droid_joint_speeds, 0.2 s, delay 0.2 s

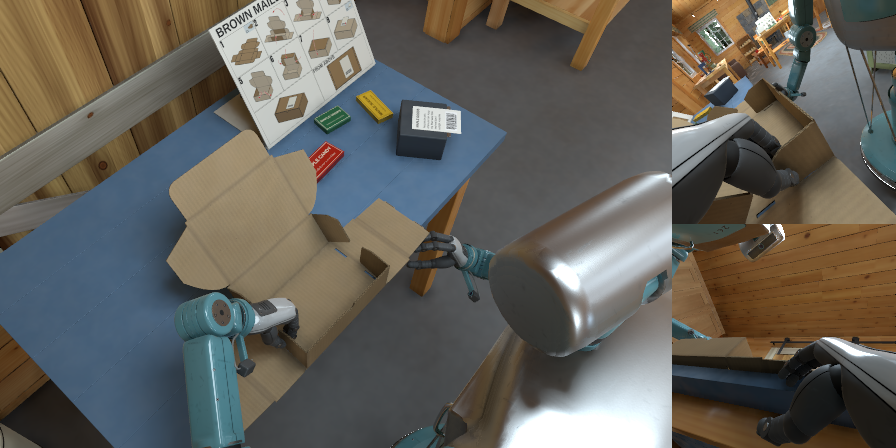R joints 17 15 9 31 147 -109 -134, 408 -249 763, 63 77 3, 0 -4 100, 55, tips 15 12 124, 21 82 125, 4 82 126. L joints 56 30 -45 89 88 -88 -49, 463 115 855, -16 -1 -99, 9 100 -3, 0, tips 15 -40 124, 21 -52 125, 5 -52 125. Torso joints 260. Base. Camera 151 387 1823, 35 -45 -82, -77 -64 3

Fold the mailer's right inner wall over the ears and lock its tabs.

[0.00, 0.00, 0.00, -0.01, 0.00, 0.00, 0.00, 0.42, 0.000, 0.000, 0.000, 0.000, 0.000, 0.000, 0.000, 0.000, 0.000, 0.00, 0.00, 0.00, 0.00, 0.00, 0.00, 0.00, 1.00, 0.000, 0.000, 0.000, 0.000, 0.000, 0.000, 0.000, 0.000, 0.000, 0.000, 0.000, 0.000, 0.00]
